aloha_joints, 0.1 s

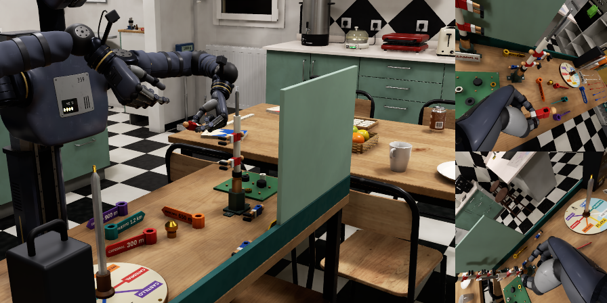R joints 110 49 -85 123 -104 65 -26, 516 -54 352, 30 86 -41, 68 -49 -54, 17, tips 15 25 124, 15 70 125, 6 43 74, -10 40 66, -21 39 59. L joints 70 81 -70 120 119 -53 55, 416 191 201, -37 -81 -45, -86 12 49, 1, tips 16 -35 124, 16 -58 125, 7 -45 63, -10 -42 56, -22 -42 51. Torso joints 658. Base. Camera 1373 -966 600, -56 77 -30, 81 59 0
[1.223, 1.415, -1.220, 2.100, 2.084, -0.921, 0.961, 0.02, 0.016, -0.035, 0.124, 0.016, -0.058, 0.125, 0.007, -0.045, 0.063, -0.010, -0.042, 0.056, -0.022, -0.042, 0.051, 1.924, 0.863, -1.485, 2.147, -1.813, 1.137, -0.452, 0.17, 0.015, 0.025, 0.124, 0.015, 0.070, 0.125, 0.006, 0.043, 0.074, -0.010, 0.040, 0.066, -0.021, 0.039, 0.059, 0.658, 0.000, 0.000, 0.000]

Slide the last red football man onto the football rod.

[1.299, 1.337, -1.178, 2.070, 2.117, -0.994, 1.290, 0.00, 0.017, -0.047, 0.120, 0.018, -0.047, 0.121, 0.007, -0.045, 0.063, -0.011, -0.043, 0.056, -0.022, -0.042, 0.051, 1.916, 0.819, -1.442, 2.199, -1.864, 1.162, -0.090, 0.18, 0.015, 0.024, 0.124, 0.015, 0.069, 0.125, 0.006, 0.043, 0.074, -0.010, 0.040, 0.066, -0.021, 0.039, 0.059, 0.657, 0.000, 0.000, 0.000]
